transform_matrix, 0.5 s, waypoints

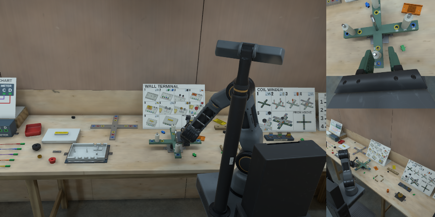R 389 225 141, 74 -1 -67, -2 -100 -1, 38. Base. Camera -862 573 978, 88 -16 -45, -17 -99 4
matrix: 0.672 -0.018 0.741 0.389 -0.022 -1.000 -0.005 0.225 0.740 -0.013 -0.672 0.141; gripper: 0.038
base: 0.000 0.000 0.000

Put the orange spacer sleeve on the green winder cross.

matrix: 0.665 -0.247 0.705 0.432 -0.187 -0.969 -0.163 0.125 0.723 -0.023 -0.690 0.194
